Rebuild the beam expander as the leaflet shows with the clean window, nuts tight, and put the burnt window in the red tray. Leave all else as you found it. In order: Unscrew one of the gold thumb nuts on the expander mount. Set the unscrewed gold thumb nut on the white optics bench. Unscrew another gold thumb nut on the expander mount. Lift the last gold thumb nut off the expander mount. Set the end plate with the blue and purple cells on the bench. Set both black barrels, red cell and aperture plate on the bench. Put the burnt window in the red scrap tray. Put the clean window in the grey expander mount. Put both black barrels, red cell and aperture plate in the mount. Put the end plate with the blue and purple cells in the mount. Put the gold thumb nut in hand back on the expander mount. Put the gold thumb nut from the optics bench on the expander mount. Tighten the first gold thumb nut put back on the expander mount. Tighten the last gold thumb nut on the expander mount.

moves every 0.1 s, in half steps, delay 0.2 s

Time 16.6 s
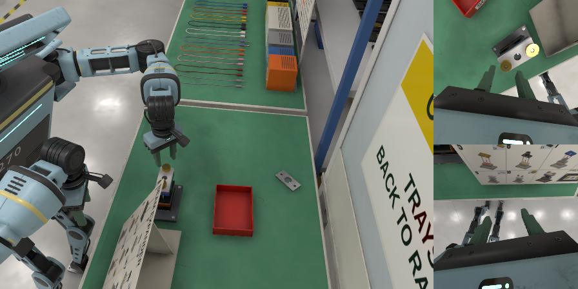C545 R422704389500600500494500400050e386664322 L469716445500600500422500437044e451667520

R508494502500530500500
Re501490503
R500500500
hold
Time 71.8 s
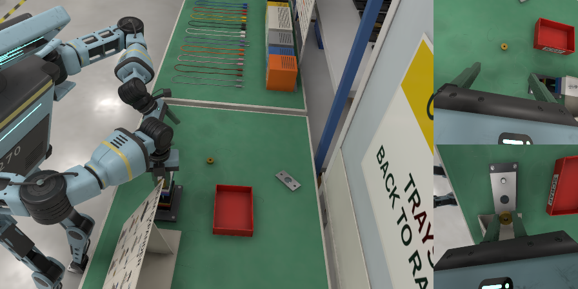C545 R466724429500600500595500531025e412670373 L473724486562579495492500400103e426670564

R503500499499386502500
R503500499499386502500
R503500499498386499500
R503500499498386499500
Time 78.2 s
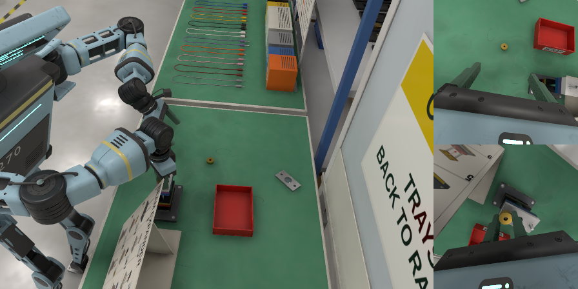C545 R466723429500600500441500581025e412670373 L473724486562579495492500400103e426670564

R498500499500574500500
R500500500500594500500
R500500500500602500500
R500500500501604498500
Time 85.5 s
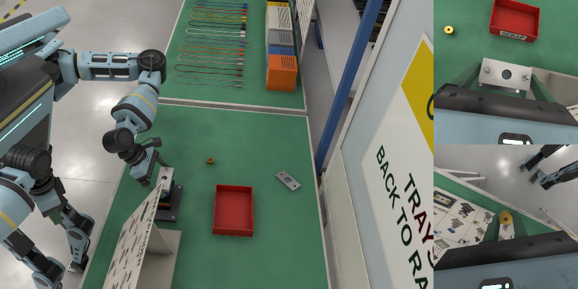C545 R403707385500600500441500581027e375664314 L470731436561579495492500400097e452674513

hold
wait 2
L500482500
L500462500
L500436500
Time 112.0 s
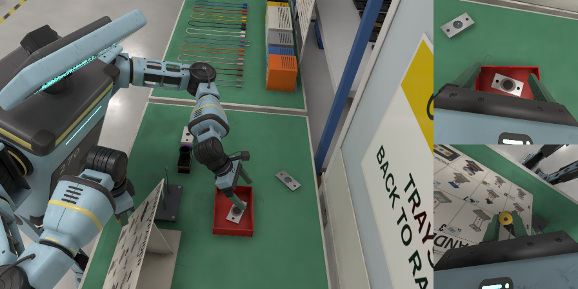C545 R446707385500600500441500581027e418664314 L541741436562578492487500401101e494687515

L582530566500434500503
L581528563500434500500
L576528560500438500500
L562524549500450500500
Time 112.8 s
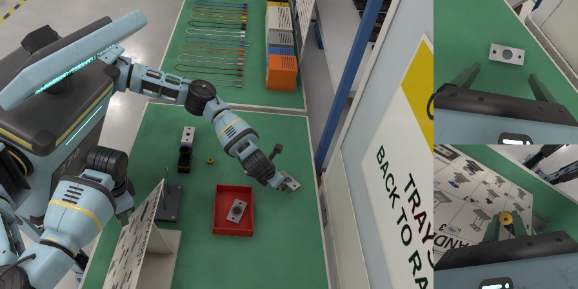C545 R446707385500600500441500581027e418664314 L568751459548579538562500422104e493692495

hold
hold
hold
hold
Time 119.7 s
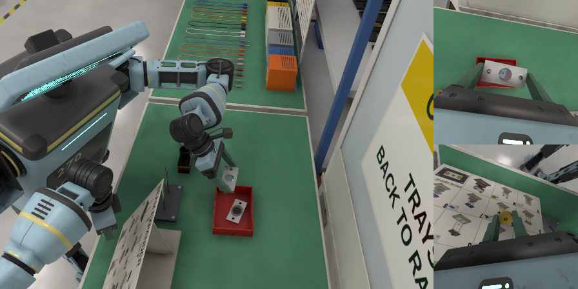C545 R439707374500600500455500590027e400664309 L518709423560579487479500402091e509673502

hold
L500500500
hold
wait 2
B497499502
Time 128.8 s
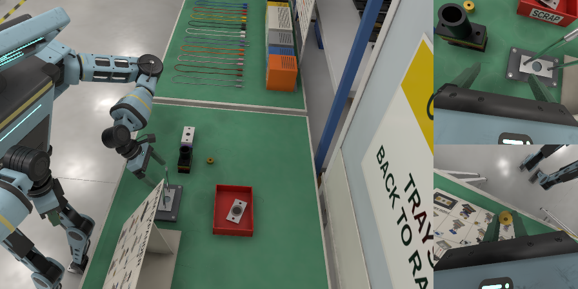C545 R402707384500600500442500581027e374664313 L463749463561579495492500400103e442690540

L528508589
L522506572
L513504548
L507502523501500498500
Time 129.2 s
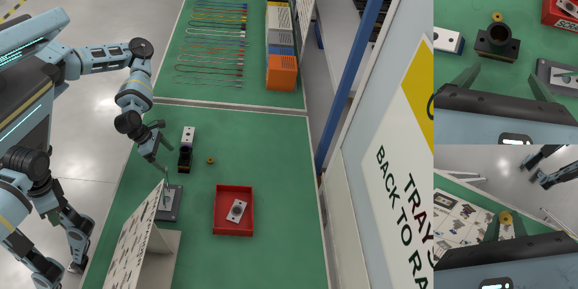C545 R402707384500600500442500581027e374664313 L468751481561579495492500400103e430685557

hold
hold
L500500500
hold
hold
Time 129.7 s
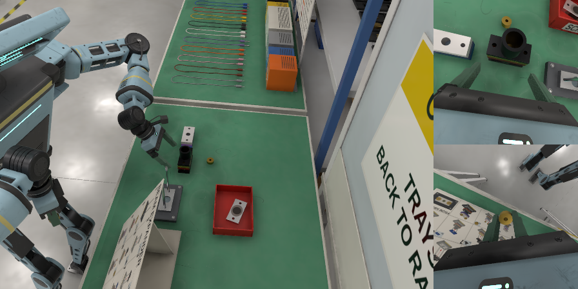C545 R402707384500600500442500581027e374664313 L469751484562579495492500400103e428685560

hold
L513508498
L527518498
L538524495
L543526495
L539522498499502502500
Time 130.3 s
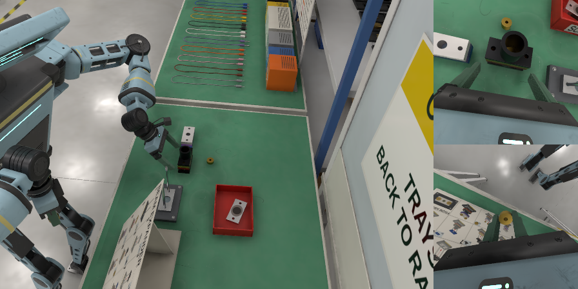C545 R402707384500600500442500581027e374664313 L474754484562579496492500400103e430686558

L530516497
L525510497498500499500
L520508498e508496491
L513504498
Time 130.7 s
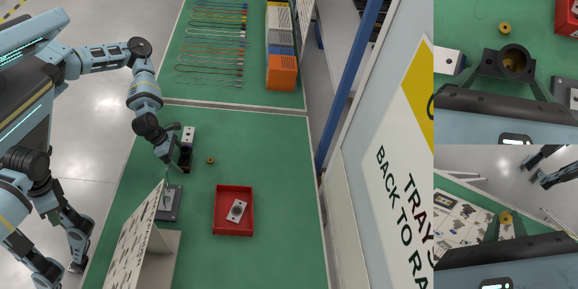C545 R402707384500600500442500581027e374664313 L481758483561579495492500400103e431687556

hold
hold
L497500501500500500477
hold
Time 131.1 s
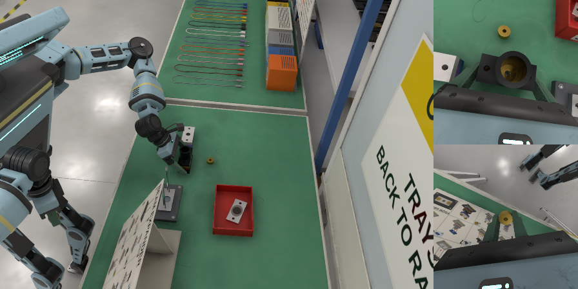C545 R402707384500600500442500581027e374664313 L483759483561579495492500400103e432686555

L500500500
hold
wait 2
L500482500
L500462500
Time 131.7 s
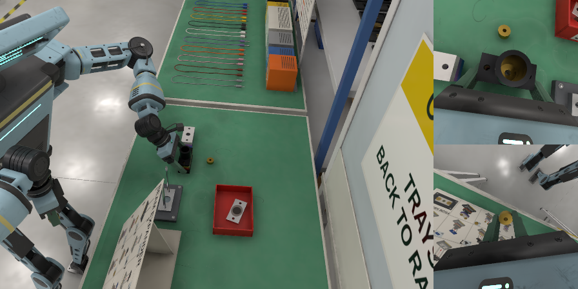C545 R402707384500600500442500581027e374664313 L483759483561579495492500400092e432686555

L503432499
L500414500
L500406500
L500408500
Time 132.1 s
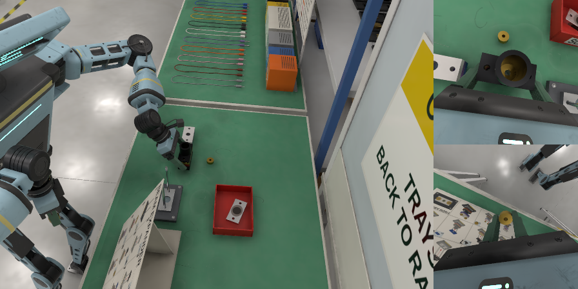C545 R402707384500600500442500581027e374664313 L483749483561579495492500400092e431682558

L500410500
L500410500
L500410500
L500416500
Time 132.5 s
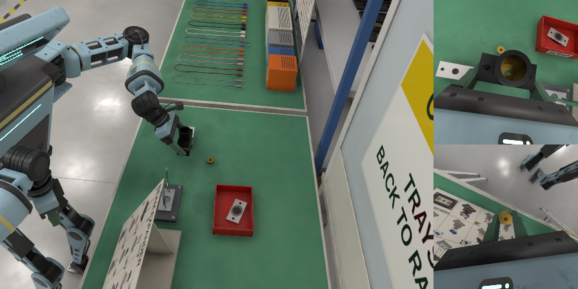C545 R402707384500600500442500581027e374664313 L482730483561579494492499400092e429675560

L500432500e501472498
L500452500
L500474500
L500490500
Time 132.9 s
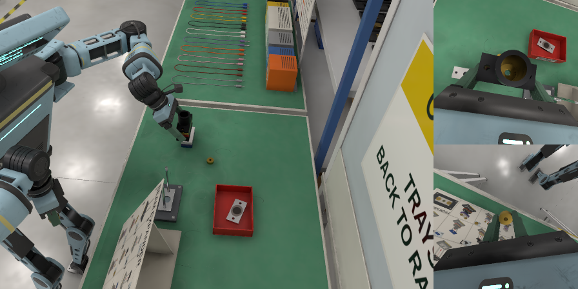C545 R402707384500600500442500581027e374664313 L483714483561579494492499400092e429670561

hold
hold
L494498480
L486496457
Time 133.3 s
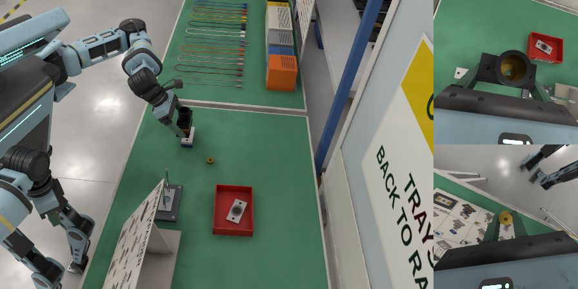C545 R402707384500600500442500581027e374664313 L483712483561579495492499400092e429670561

L480496429501500498500
L474496412
L470496402e559494410
L470496402e553492404
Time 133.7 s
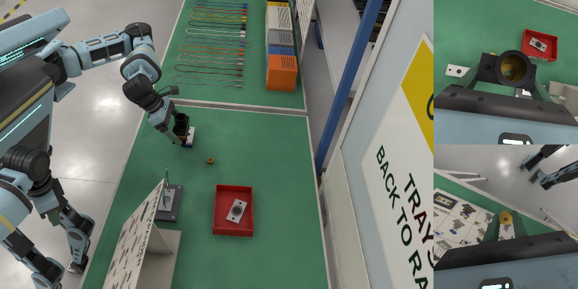C545 R402707384500600499442500581027e374664313 L479712470561579495492500400092e439670549

L468496401e548496398
L470498402e540498396
L473498409
L477500423
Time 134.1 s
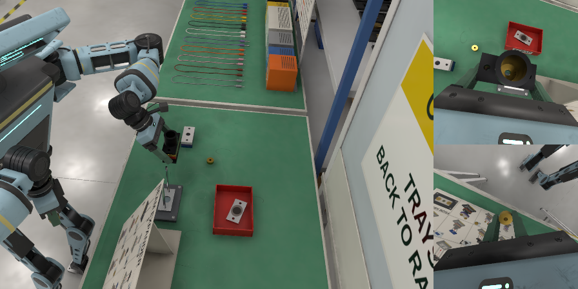C545 R402707384500600499442500581027e374664313 L473712448562579495492500400092e450669527

L482510452
L492516479
L497514493
hold
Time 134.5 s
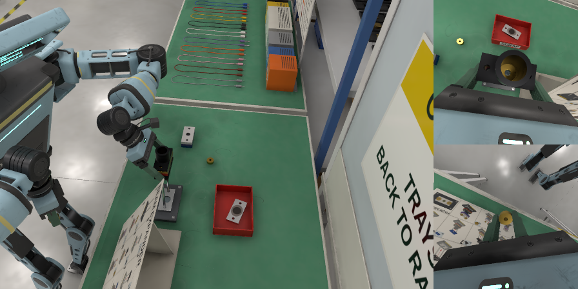C545 R402707384500600500442500581027e374664313 L470714437562579495492500400092e453670514

hold
L499496502
hold
hold
hold
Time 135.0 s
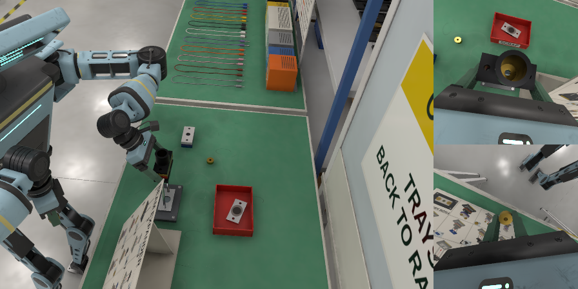C545 R402707384500600500442500581027e374664313 L470715436562579495492500400092e453671514

L500510500
L500522500
L500526500
L500518500
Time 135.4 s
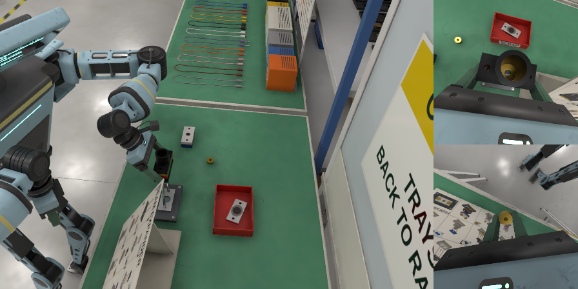C545 R402707384500600500442500581027e374664313 L470717437561579495492500400092e453672514

L497510501
hold
hold
L500496500
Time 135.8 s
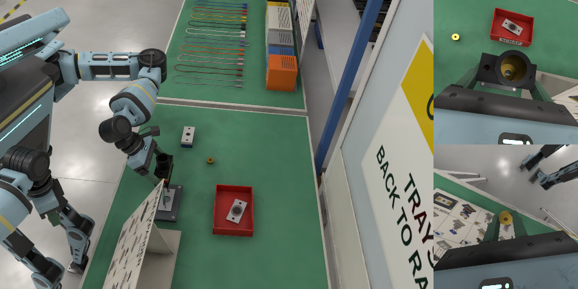C545 R402707384500600500442500581027e374664313 L470721437562579495492500400092e452674514

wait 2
L500498500
L497504501
L496508502
L496508502
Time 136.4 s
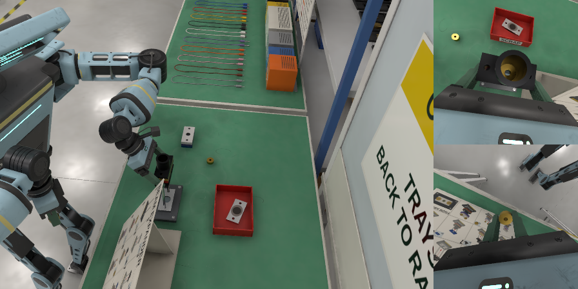C545 R402707384500600500442500581027e374664313 L470721437562579495492500400092e452674514

L498508503
L499508502
L500508500
hold
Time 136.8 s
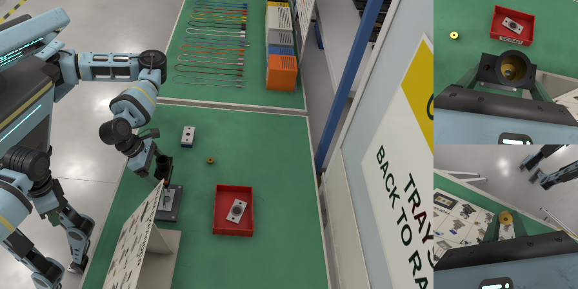C545 R402707384500600500442500581027e374664313 L470724437562578494492499400092e452675515

L501502498
L502502497
L502504497
L502498497
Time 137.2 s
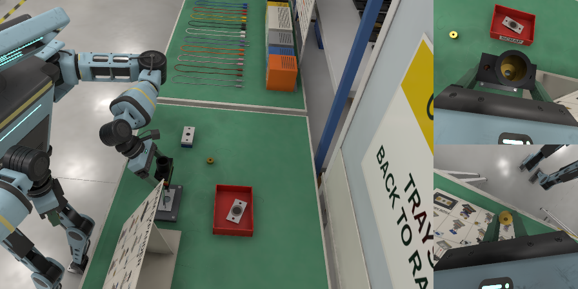C545 R402707384500600500442500581027e374664313 L470724437562579495492500400092e452676514

L504498498
L504504498
L501508498
L501510498
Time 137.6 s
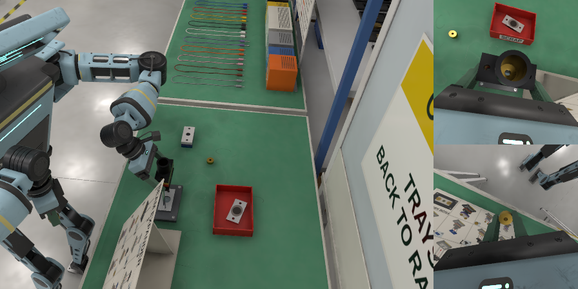C545 R402707384500600500442500581027e374664313 L470725436561579495492500400092e452676514

L501508498
L501506498
L501508498
L501510498
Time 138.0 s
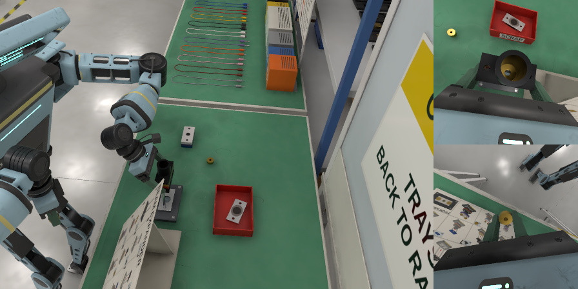C545 R402707384500600500442500581027e374664313 L470728436562579495492500400092e452678514

L500508500
L499504502
L498502503
L497504505
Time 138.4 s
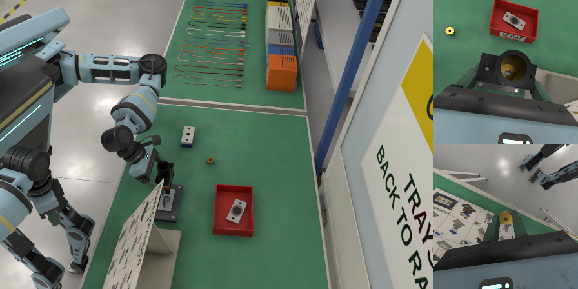C545 R402707384500600500442500581027e374664313 L470730436562579495492499400092e452678514

L495506504
L498506503
L498508503
L499506502
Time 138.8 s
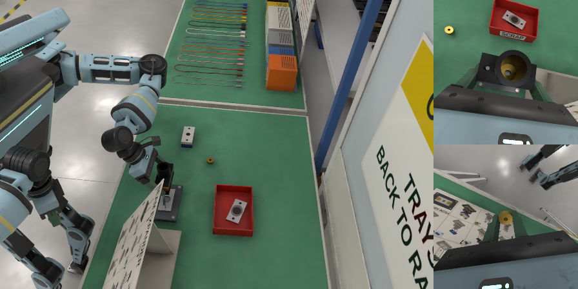C545 R402707384500600500442500581027e374664313 L470731437562578495492500400092e452679514

L500502500
L501502498
L502502497
L505506496
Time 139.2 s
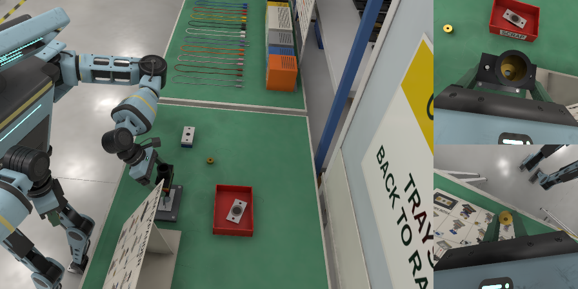C545 R402707384500600500442500581027e374664313 L470732437562578494492499400092e452680514

L504508498
L501504498
L499504502
L498500503
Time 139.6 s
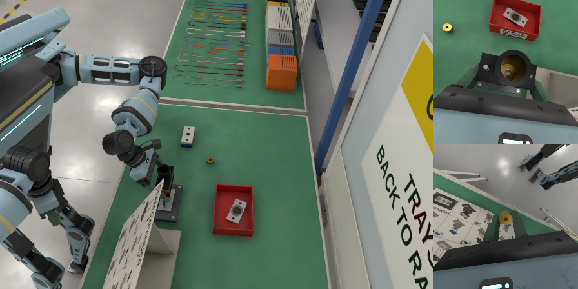C545 R402707384500600500442500581027e374664313 L470734436562579495492500400092e452681513

L497502505
hold
L499500502
L500500500
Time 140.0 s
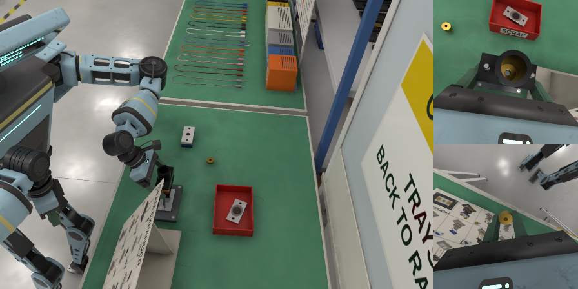C545 R402707384500600500442500581027e374664313 L470735437562579495492500400092e452681514

hold
hold
L501510498
L499526497
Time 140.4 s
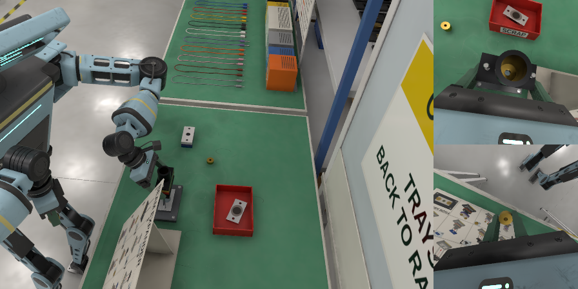C545 R402707384500600500442500581027e374664313 L470735437562579495492500400092e452681514

L498546499
L498556499
L498554499
L498540499
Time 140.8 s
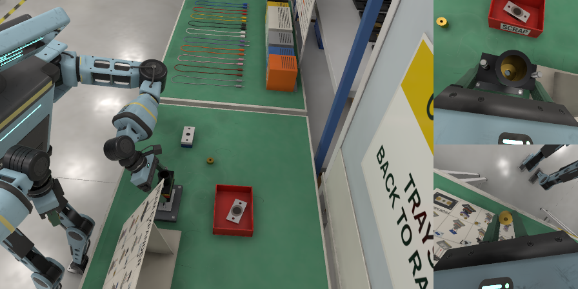C545 R402707384500600500442500581027e374664313 L470743436562579495492500400092e451686513

L498526499
L498516499
hold
L498500499
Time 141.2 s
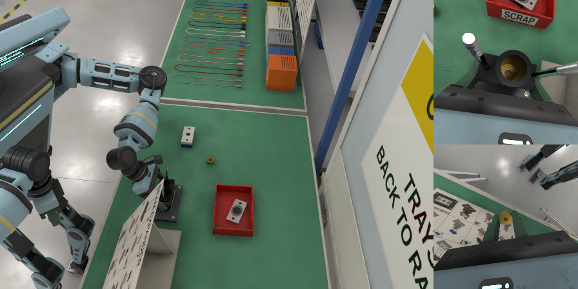C545 R402707384500600500442500581027e374664313 L470752436562579495492500400092e450690512

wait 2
L498500499500500500511
hold
L500498500
L497498501
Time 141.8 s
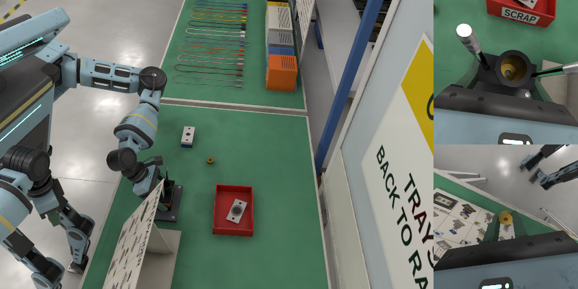C545 R402707384500600500442500581027e374664313 L470752436562578495492500400103e450690512

L479492504
L456484506
L441464513
L437446523
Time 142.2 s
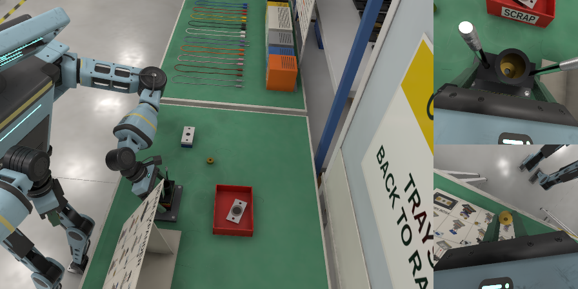C545 R402707384500600500442500581027e374664313 L467751437562578495492500400103e450690512

L464444551
L498456581
L516476601
L520492606
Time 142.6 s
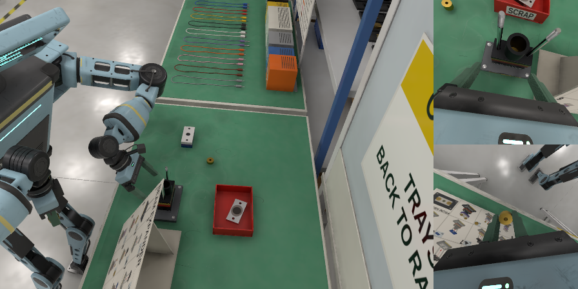C545 R402707383500600500442500581027e374664313 L457740444562578494492499400103e450685521

L520500606
L520500606
L519500607
L520500606
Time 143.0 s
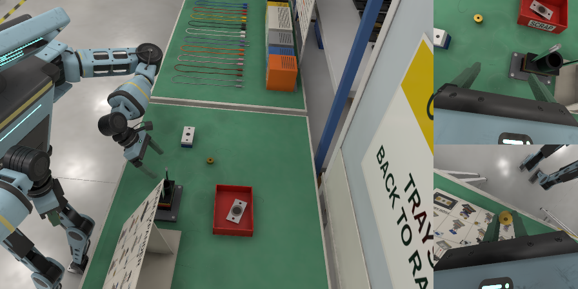C545 R402707384500600500442500581027e374664313 L461738467562579495492499400103e439681547

L519500605
L519500605
L519504605
L519512605
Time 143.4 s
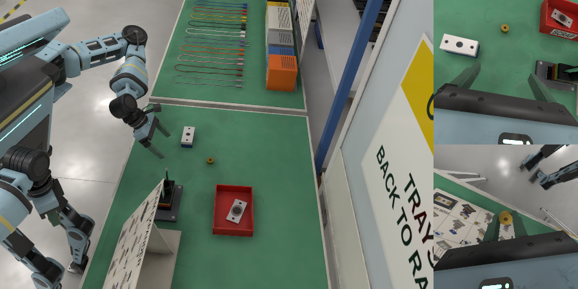C545 R402707384500600500442500581027e374664313 L465738490562579495492500400103e419676569

L518532597
L516550582
L511554556
L506544532
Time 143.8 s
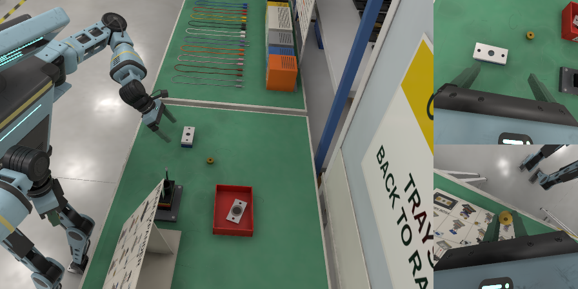C545 R402707384500600500442500581027e374664313 L468743512562579495492500400103e401673579

L502524515
L500508504
hold
hold
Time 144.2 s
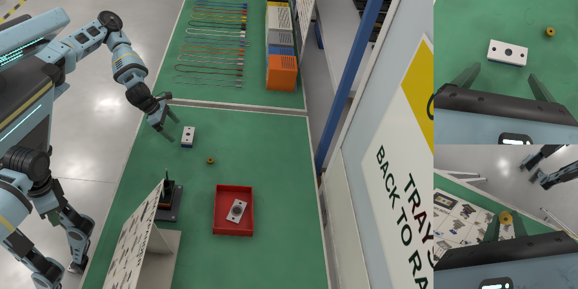C545 R402707384500600500442500581027e374664313 L469751518562579495492500400103e400673580

hold
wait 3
L513508498
L527516498500498500500
L540524496
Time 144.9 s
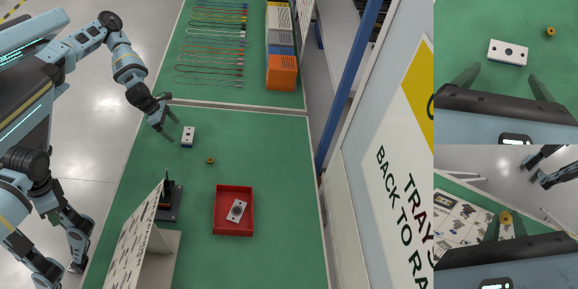C545 R402707384500600500442500581027e374664313 L470751518562579495492500400103e401674579

L544528496
L540524496
L532516498
L524510498
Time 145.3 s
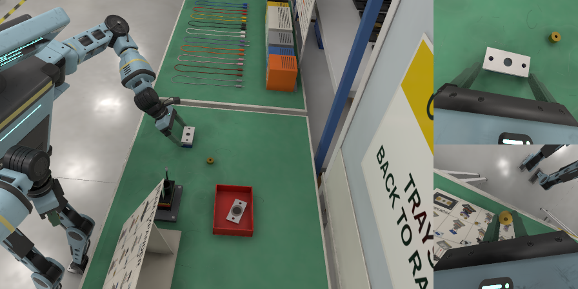C545 R402707384500600500442500581027e374664313 L479757517562579496493500400103e408676576

L520508498e518500490
hold
L504500500
hold
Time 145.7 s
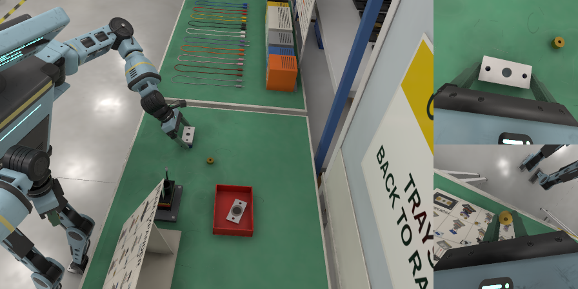C545 R402707384500600500442500581027e374664313 L483758517562579496493500400103e411677574

L500500500499500502477
hold
hold
hold
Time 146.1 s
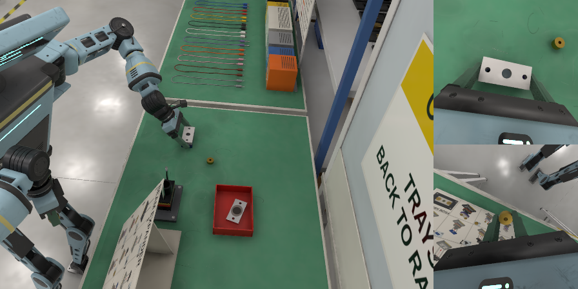C545 R402707384500600500442500581027e374664313 L483759517561579495493500400092e411677574

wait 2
L500476500
L499450497
L497422489
L494404475501500498500
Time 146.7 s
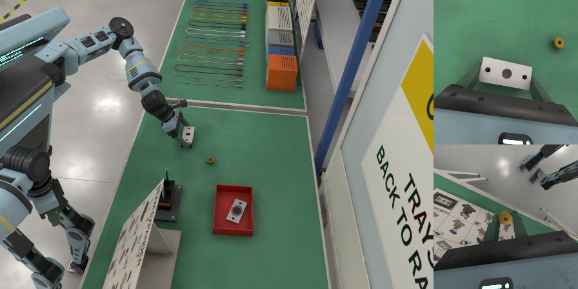C545 R402707384500600500442500581027e374664313 L483755517561579495493500400092e410676575

L490402454
L489412437
L486418426500502500500
L486420423
